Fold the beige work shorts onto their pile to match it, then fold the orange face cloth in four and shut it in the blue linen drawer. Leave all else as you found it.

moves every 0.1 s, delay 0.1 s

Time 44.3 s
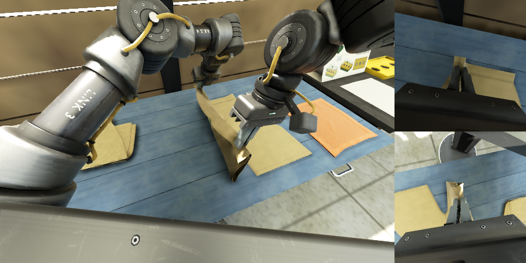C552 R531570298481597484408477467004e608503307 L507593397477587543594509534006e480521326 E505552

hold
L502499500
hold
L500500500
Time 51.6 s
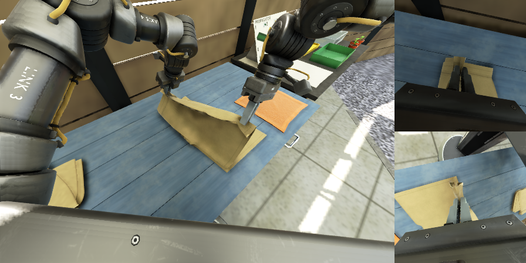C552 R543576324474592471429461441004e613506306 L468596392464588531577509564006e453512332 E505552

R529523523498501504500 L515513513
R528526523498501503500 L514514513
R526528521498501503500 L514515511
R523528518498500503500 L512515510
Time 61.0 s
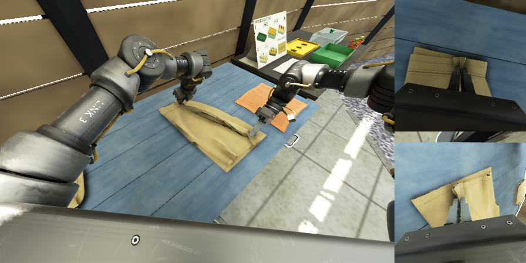C552 R566620342450575456442434453004e617539315 L480621402466588532577507563006e469538335 E505552

R502502501
R500500500500500500500
hold
hold
hold
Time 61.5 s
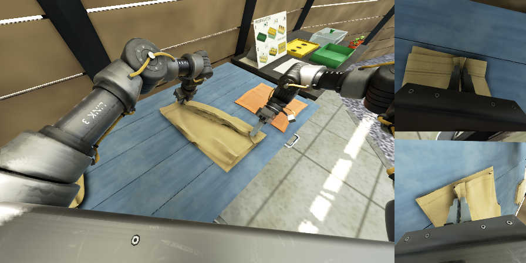C552 R566621343450574456442433453004e616539316 L480621402466588532577507563006e469539335 E505552

R500500499500500500505 L500500500500500500504
hold
hold
hold
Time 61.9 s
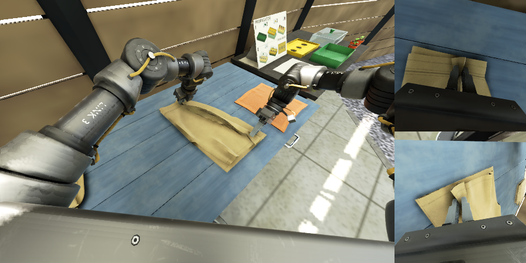C552 R566621343450574456442433454009e616540315 L480621402466588532577507563010e469539335 E505552

R500499500500500500510 L500500500500500500511
R500498500
R500497500500500500509 L500499501500500500511
R501495501
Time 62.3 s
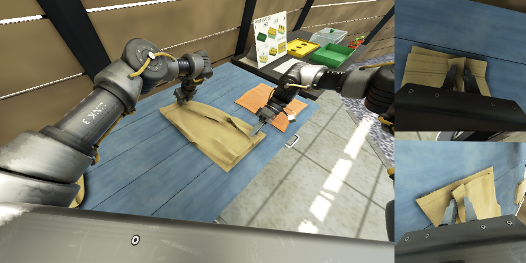C552 R566620343450574456442433454028e616539315 L480621403466588532577507563032e470539335 E505552

R501493501500500500509 L500499500500500500511
R501492501
R501491501500500500509 L501499500500500500511
R501490501
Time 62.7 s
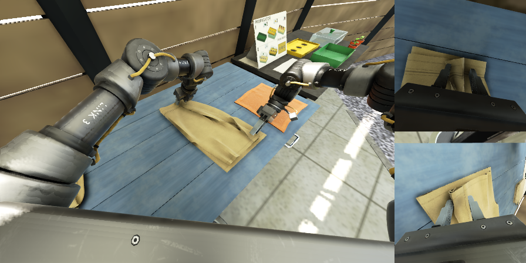C552 R567617343450574456442433454046e616537315 L480621403466588532577507563054e470539335 E505552

R501491501500500500509 L501500500500500500511
R501492501 L500500500
R500493501 L500499500
R500495500
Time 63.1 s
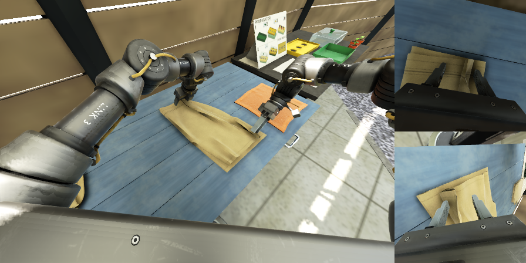C552 R567614344450574456442433454055e616535315 L481621403466588532577507563065e470539334 E505552

hold
L500500500
R500500500
hold
R500499501 L500499500
R505494504 L502493502501500499500
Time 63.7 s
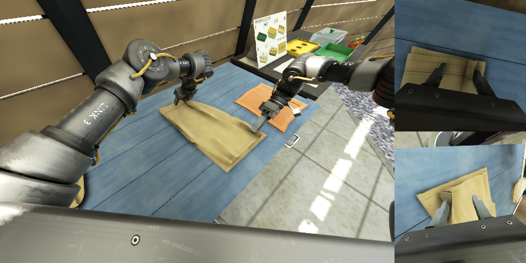C552 R567613344450574456442433454055e616534315 L481620403466588532577507563065e470539334 E505552

R509488508 L504487503502500498500
R512484510 L504484504503500497500
R512484511 L504483504503500496500
R512484511 L504483504503500497500
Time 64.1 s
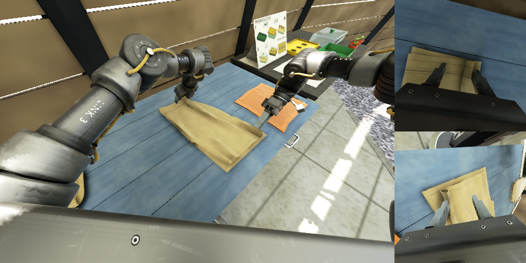C552 R571609347449574456442433454055e612530316 L482615404468588535577503563065e468535335 E505552

R511485510 L504484503503499497500
R507489508500504498500 L503488500501496497500
R502493507500507496500 L501491497500493497500
R499496506499509495500 L501492494500491496500
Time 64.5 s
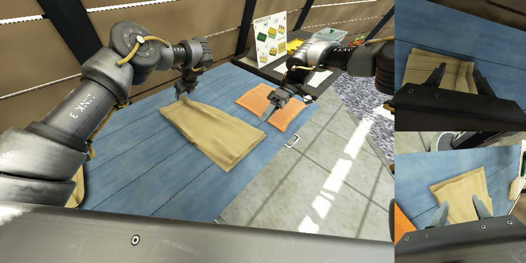C552 R575603351449575458439434456055e610526316 L484610405471589536575498566065e467531334 E505552

R498496506499510494500 L501492493500490496500
R497495506500511494500 L500493492499489496500
R497495507500511494500 L501493491499488496500
R498496507500511494500 L502492490499488496500
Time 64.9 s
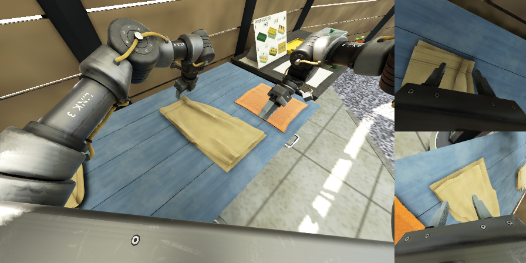C552 R574601354450579465429439465055e613526315 L484607402471590531564494576065e468530334 E505552

R496496508500512494500 L502492489499487496497
R495495508500512493500 L501493488500487496497e500490498
R495495508500513493500 L502493487500487496500e500487497
R494495509500513493500e503494497 L502493486499487495500e498486497
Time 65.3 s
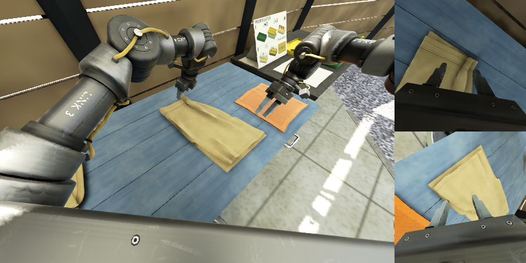C552 R573600356452583471420445477055e615527313 L485604398471592526551492586062e468528333 E505552

R493496509499513493503e500491497 L503493485499486495500e497487497
R492496509499513493500 L503493484499486495500e495486497
R492497509500514493500 L503494483499486495500e494487498
R491497509500514492500 L504494482499485495500e494486497
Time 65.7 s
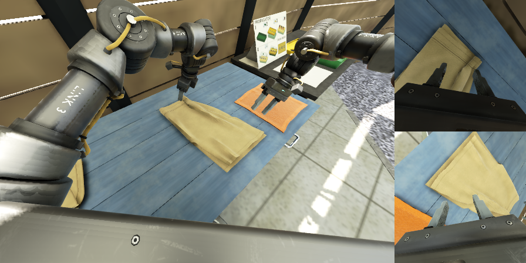C552 R570598361456588480411455496058e615524313 L486601391473594519530489595062e466521332 E505552

R491497509500514492500 L504495481499485495500e493487498
R489497509500514492500 L504496480499485495500e491486497
R489497510500514492500 L504496479499486494500e490486499
R488498510500514492500e487494505 L505496478499485494500e488486498
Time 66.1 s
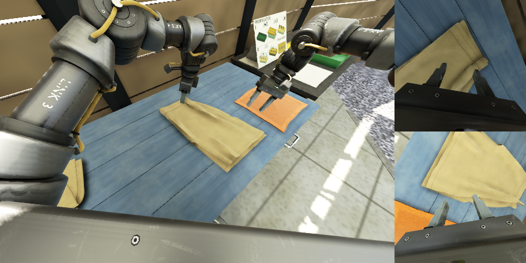C552 R566597365464592488407465514058e612523314 L488599383477596513508489599062e462515331 E505552

R488499509499514493500e485491505 L506497478499485495500e488488497
R487499509500514493500e483492505 L507497477499485495500e487490499
R487500509500513493500 L506498477499486495500e486491499
R487500509500513492500 L506498476499486495500e485490498
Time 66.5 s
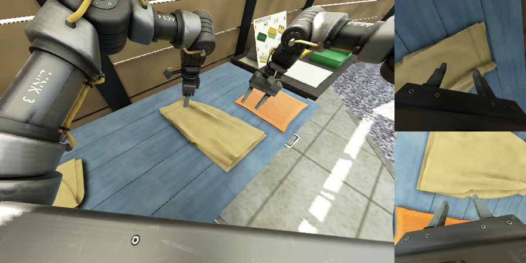C552 R561597369472596494409475533058e606520316 L490598374482598508487490599062e457511330 E505552

R486500509499513492500 L506499476499486495500e485492499
R485500508500513493500e476494507 L507499476499487495500e485496501
R485501508500513493500e475492506 L507500476499487495500e486495500
R485501508500513493500 L507500475499487495500e487493498
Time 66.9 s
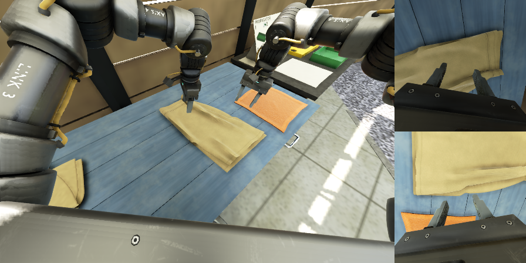C552 R555597372481598498415485550058e596518319 L493597364488599504467492594062e451508330 E505552

R485501508500512494503 L507500476499487495497e487495499
R485502507500511494500e471497506 L507501476499488496497
R485502507500511494500e470494504 L507501477499488496500
R486501507500510494500 L506502477499489496497
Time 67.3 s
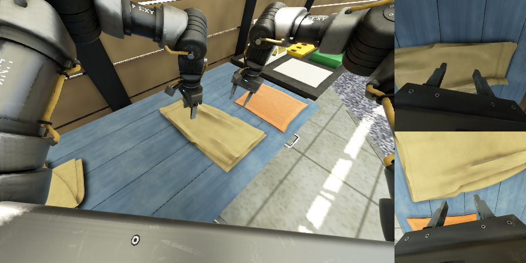C552 R549598375490600500423493564061e584517322 L496598354493600502451495587062e446507330 E505552

R486501506500510494500 L506501478499490496500
R486501506500510494500 L506502478499490496500
R487502505500509495500 L506502481500491497500
R491502504 L504501487500494498500
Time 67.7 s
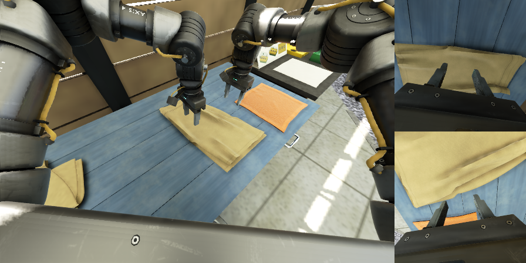C552 R543598378498600500433499574061e572518323 L498598345499600500438499578059e442508331 E505552

R497501501500502499500
hold
hold
R500499500
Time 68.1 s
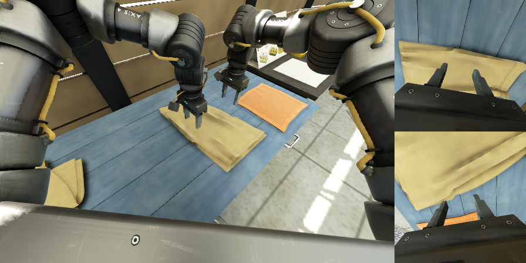C552 R542599379500600500436500577061e570518324 L499598343500600500435500576059e442509331 E505552

hold
hold
R500499500
hold
hold
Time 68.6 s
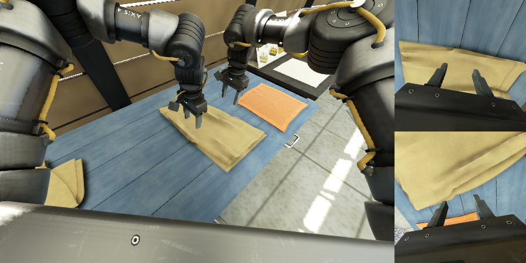C552 R542598379500600500436500576061e570518323 L499598343500600500435500576059e442509331 E505552

hold
R501507500499500501500 L499507499
R502515501498500502500 L499515499500500500503
R503523502497500503500 L499522499
R502526502496500504497 L499525500500500500504
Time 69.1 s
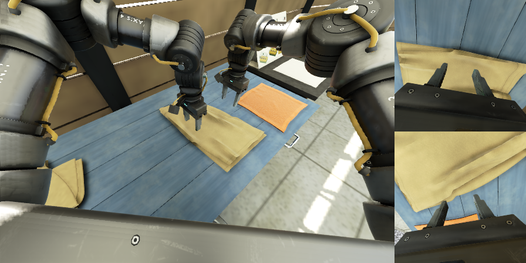C552 R542603379498600498435500576061e570522325 L499603343500600500435500576061e442512333 E505552

R502528502496500504500 L499527499
R502527501497500504500 L499527498e503516506
R503526501498500503500 L498526498
R503524502498500503500 L498524499
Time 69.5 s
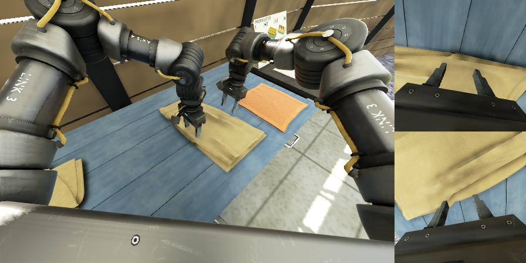C552 R543615380492599493435500576058e571531327 L498615343500600500435500576063e443519335 E505552

R501521501498500502500 L499521499
R500517501498500502500 L499517500
R500513501 L500512499
R501510500 L500509499
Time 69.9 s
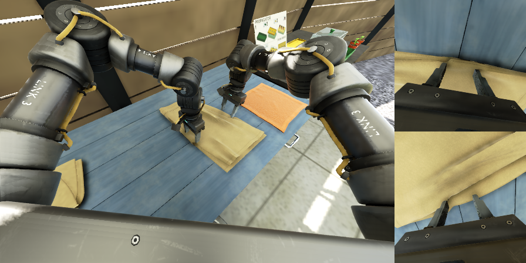C552 R544622380489599490435501576058e570537328 L498622342500600500435500576063e444525337 E505552

R501507499 L500507500
R501506499 L500506500
R500505500 L500504500
R500503501 L500504500
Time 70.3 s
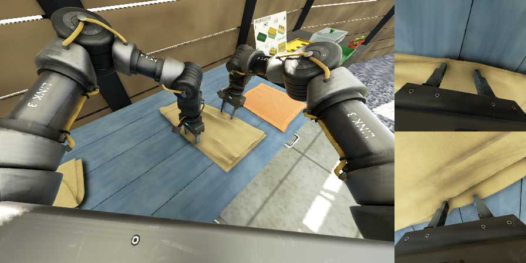C552 R544625380489599490435500576058e570538328 L498624342500600500435500576063e444527337 E505552

R500502500
hold
L500502500499501500500
hold
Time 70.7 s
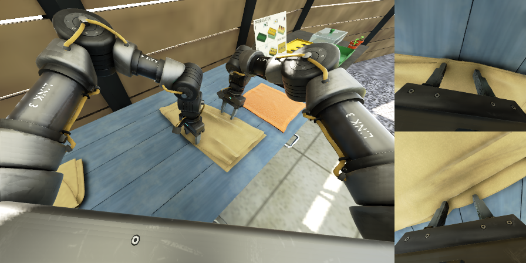C552 R544625380490599490435501576058e570539328 L498625343500600500436500577063e444527338 E505552

hold
R500502500500500500492 L500502500500500500492
hold
hold
hold
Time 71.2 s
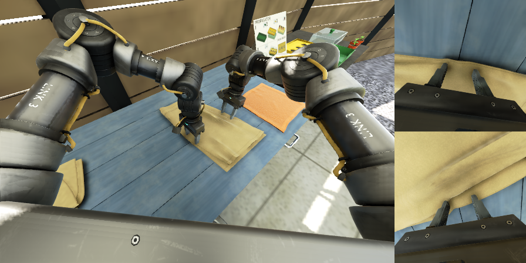C552 R544625380490599490435501576050e569539328 L498625343500600500436500577056e444527338 E505552

R500502501501500500493 L500502500499500500493
hold
hold
hold
